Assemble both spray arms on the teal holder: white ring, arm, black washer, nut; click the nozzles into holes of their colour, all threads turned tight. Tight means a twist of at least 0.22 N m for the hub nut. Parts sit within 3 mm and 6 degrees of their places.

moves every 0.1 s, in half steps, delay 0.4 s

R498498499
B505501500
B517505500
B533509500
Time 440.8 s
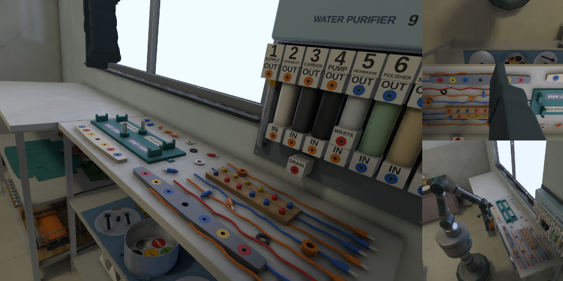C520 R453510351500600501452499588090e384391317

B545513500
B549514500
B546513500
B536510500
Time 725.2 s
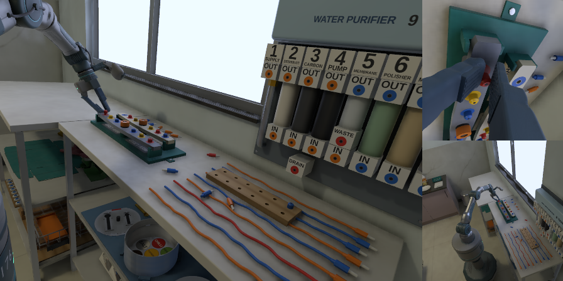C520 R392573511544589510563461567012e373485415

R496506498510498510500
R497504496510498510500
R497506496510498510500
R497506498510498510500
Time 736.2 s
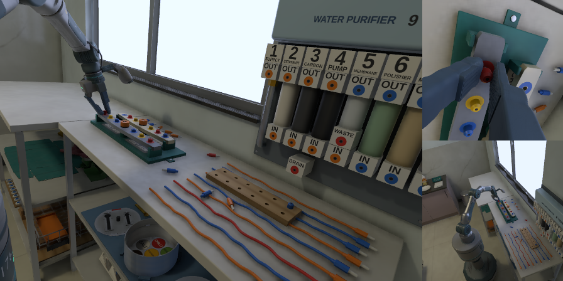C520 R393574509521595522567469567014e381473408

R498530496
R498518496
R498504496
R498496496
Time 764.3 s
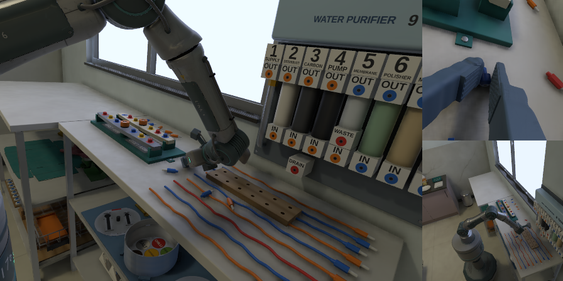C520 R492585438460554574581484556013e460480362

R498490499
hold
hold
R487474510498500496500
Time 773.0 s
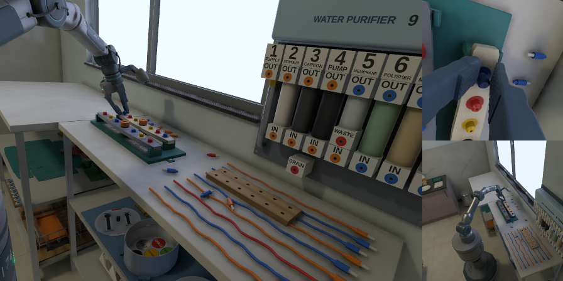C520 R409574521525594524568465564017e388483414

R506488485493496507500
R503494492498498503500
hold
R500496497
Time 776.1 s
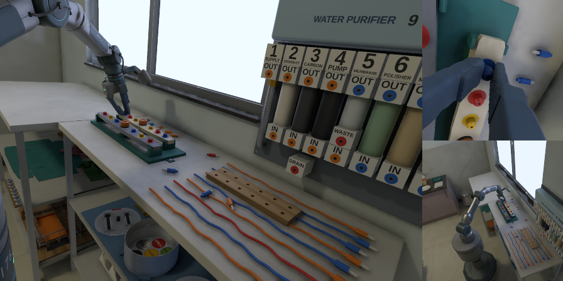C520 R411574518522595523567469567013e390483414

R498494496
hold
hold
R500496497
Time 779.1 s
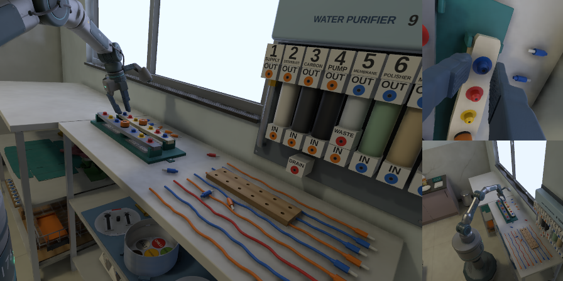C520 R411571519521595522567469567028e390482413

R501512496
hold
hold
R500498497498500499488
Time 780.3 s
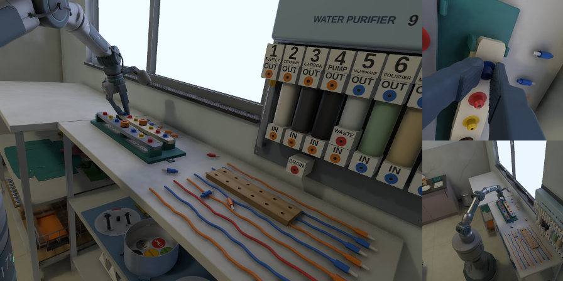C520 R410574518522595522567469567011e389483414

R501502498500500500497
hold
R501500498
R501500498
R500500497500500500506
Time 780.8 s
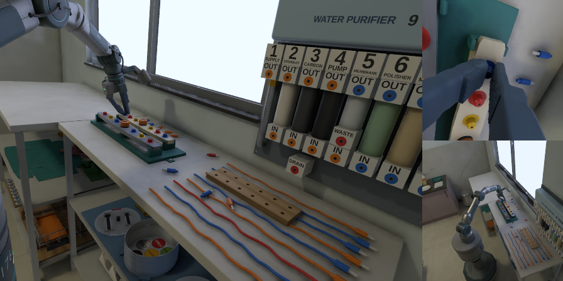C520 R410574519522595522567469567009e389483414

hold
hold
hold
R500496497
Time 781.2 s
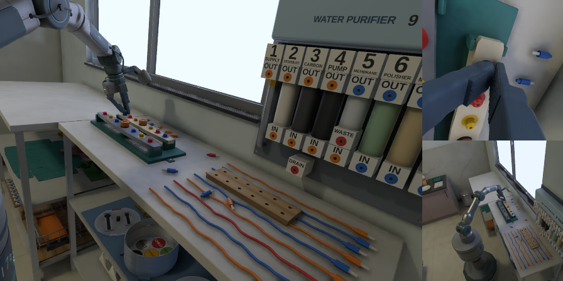C520 R411574519522595521567469567000e390484414

hold
hold
hold
hold
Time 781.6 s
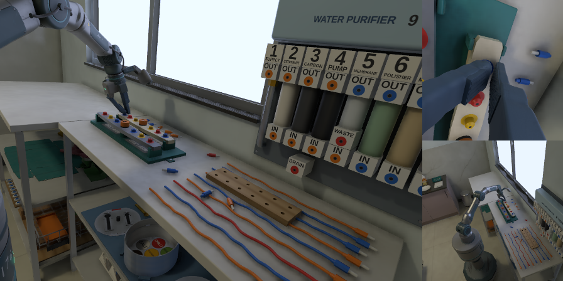C520 R411574519522595522567469567004e390484414

R498494496503500500514
R500492497503500500520
R500490497
hold
R498492499
hold
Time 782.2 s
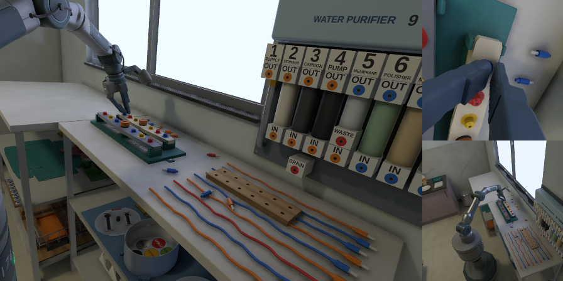C520 R411574519522595522567469567005e390483414

hold
hold
hold
hold
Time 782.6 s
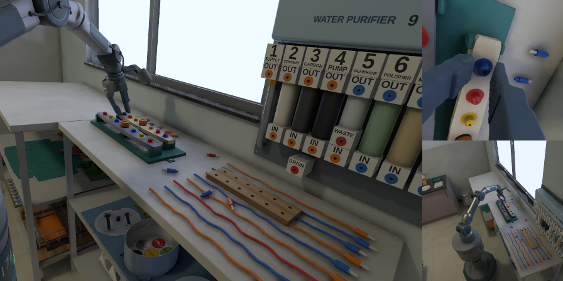C520 R411573519522595522567469567025e389483414

R499498494500500500494
R499498492
hold
R498500496
R500508497
R500514497
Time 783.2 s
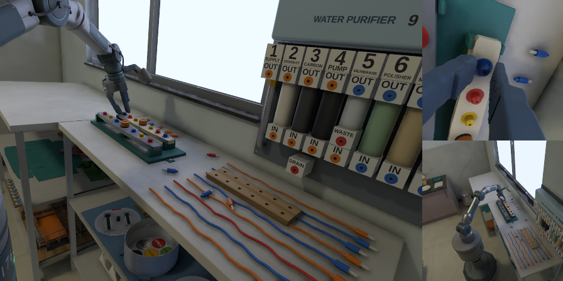C520 R411573519522595522567469567019e389482414

R500510497
hold
R498502496500500500488
hold
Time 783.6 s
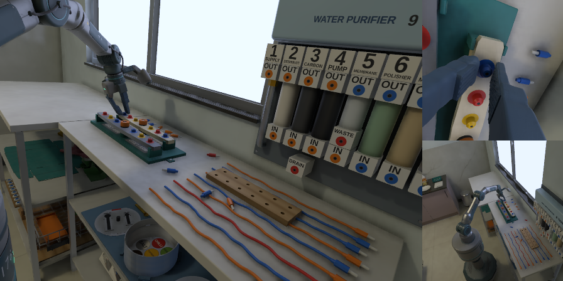C520 R411574519522595522567469567019e389483414

hold
hold
hold
hold
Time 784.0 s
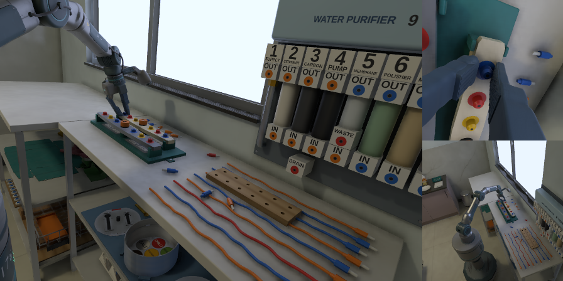C520 R411575519522595523567469567019e389483414

hold
hold
R501504498
hold
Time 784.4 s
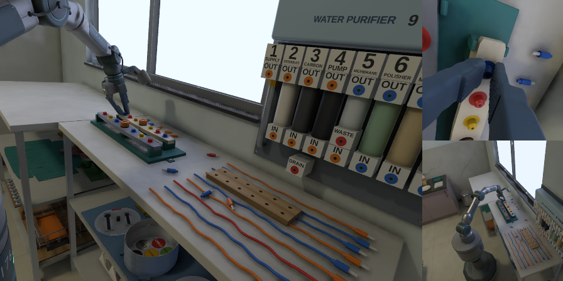C520 R410574518522595523567469567011e389483414

R501500498
hold
R501498498
R501500498501500498492
hold
R500500497500500500504
hold
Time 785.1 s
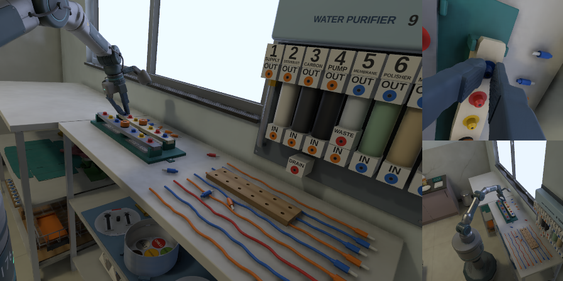C520 R410574519521595522567469567010e389483414

hold
R498498496500500500506
hold
hold
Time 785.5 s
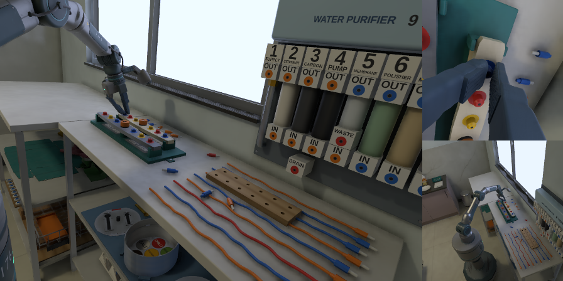C520 R411574519522595523567469567000e389483414

hold
R500496497
hold
hold
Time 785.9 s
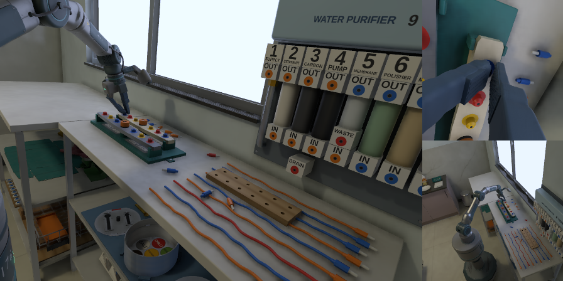C520 R410574519522595522567469567005e389483414

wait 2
R500494497500500500510
R500488497
R498482496493500507500
R496478492487500515500
R493484490481500519500
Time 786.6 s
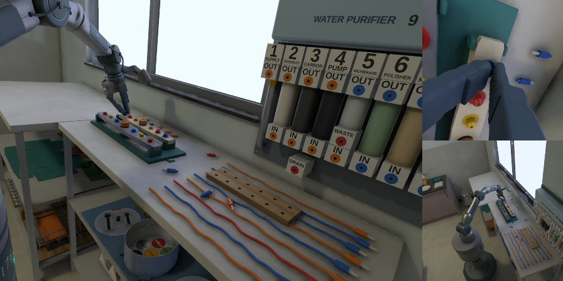C520 R410574519522595522567469567007e389483414

R490488487481500521500
R490494487481500520500
R492498488483500517500
R492504490488500510500
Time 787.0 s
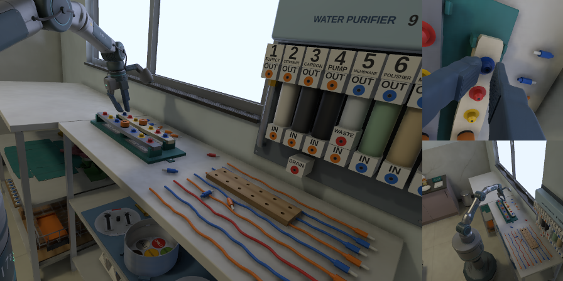C520 R410571518515598516569478569016e391485415

R496508493
R500512494
R500514494
R500516497
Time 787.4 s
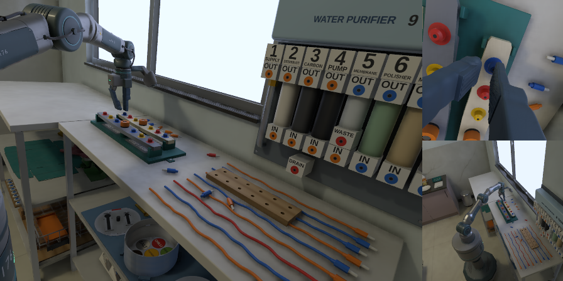C520 R408571516502600502570497571016e395499421

R500522497
R500524497
R500522497
R500514497
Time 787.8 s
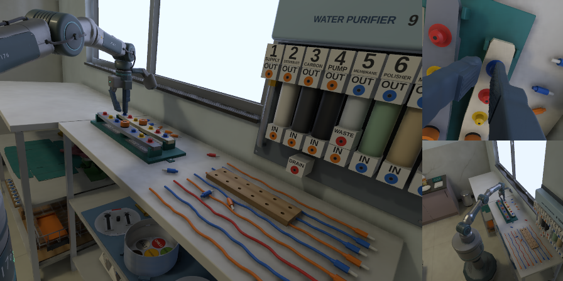C520 R408572516501600502570498571016e395499421

R501504496
R501494496
R497484494
R477478483
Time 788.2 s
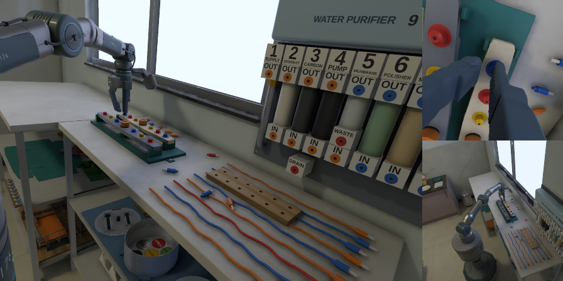C520 R408572516501600502570497571016e395500421

R455478472
R435484461
R427494457
R435500461
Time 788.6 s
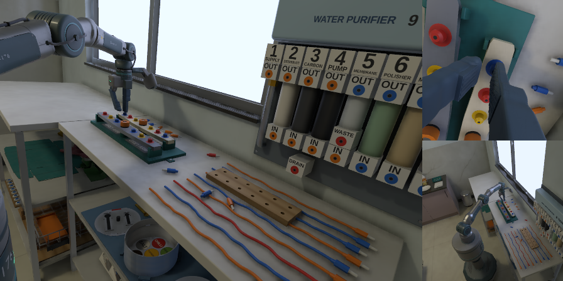C520 R408571516501600501570498571016e395500421

R450502471
R473500482
hold
hold
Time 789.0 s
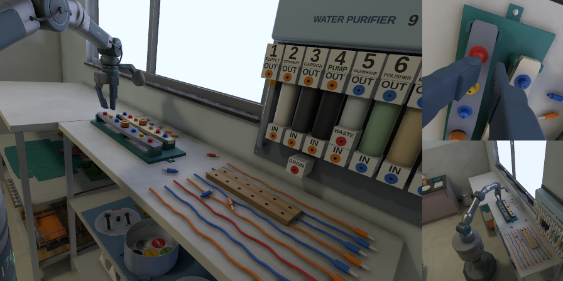C520 R393569508502600502571497571016e387483414

R500498497
hold
R499504499
R499510499
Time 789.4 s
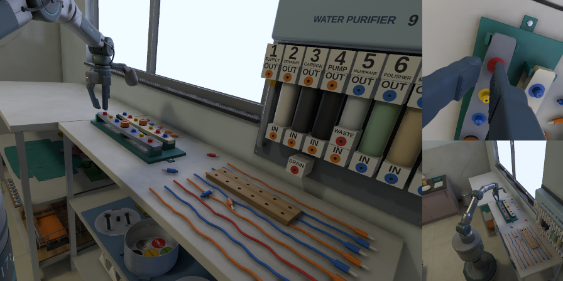C520 R390569506502600502571498571016e385480413

R500516497
R499516496501500501500
R499516496
R500524494
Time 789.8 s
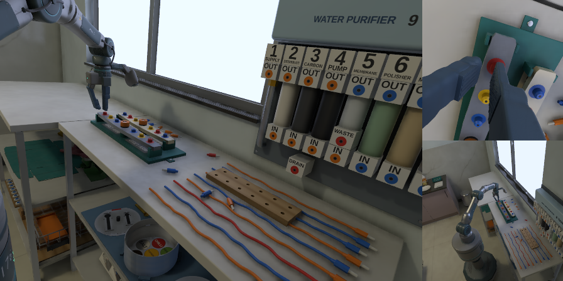C520 R390571506501600501571498571016e386481413

hold
R500522494
R500514494
R500506494
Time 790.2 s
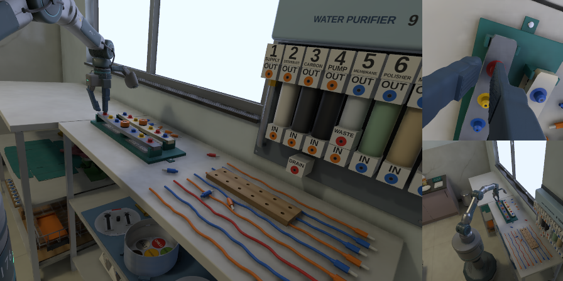C520 R390572506501600503571497571016e386481413

R500504494
hold
hold
R500488494
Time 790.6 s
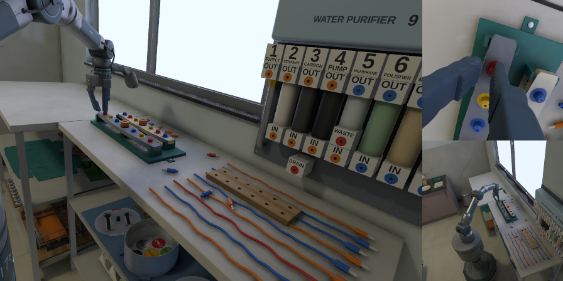C520 R390572506501600503571497571016e386482413

R500468494
R497444494503500497500
R491428492504500496540
R474414483507500493540
R456408477510500490540
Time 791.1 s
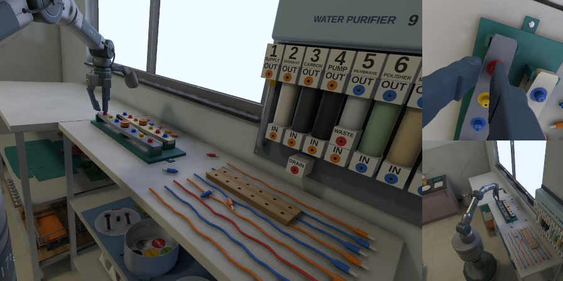C520 R390570506501600502571498571016e386480413

R434418465511500488525
R424440458509500490500
R432466462507500493500
R451482471504500495500
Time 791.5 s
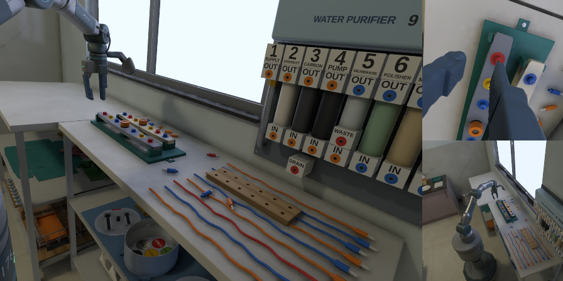C520 R386556504504600506570493571048e384474408

R474494484
hold
hold
hold
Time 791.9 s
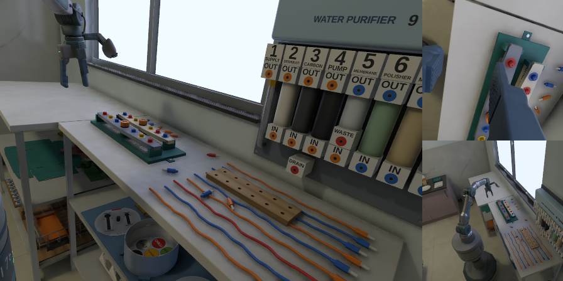C520 R372545496512599513570483570060e374460396

hold
hold
hold
hold
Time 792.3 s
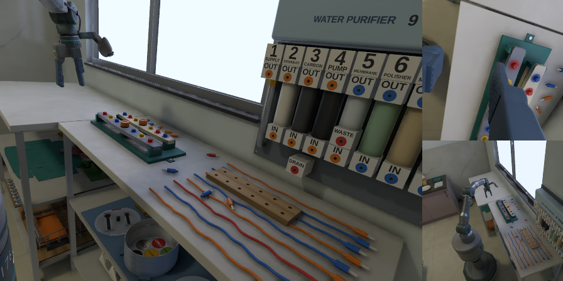C520 R371545496512599512570483570060e374460396

hold
hold
hold
hold
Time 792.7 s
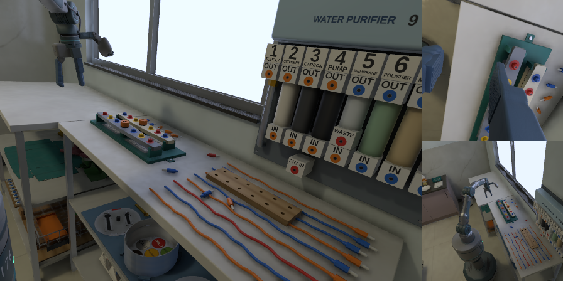C520 R371545496512599512570483570060e374460396

hold
hold
hold
hold
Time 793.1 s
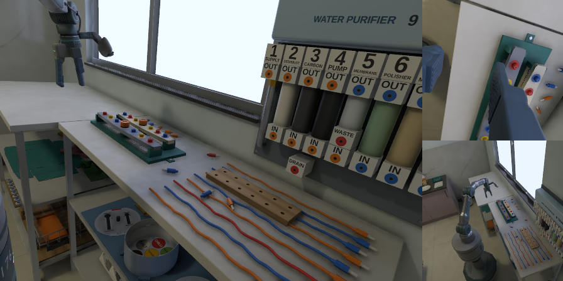C520 R371545496512599512570483570060e374460396

done
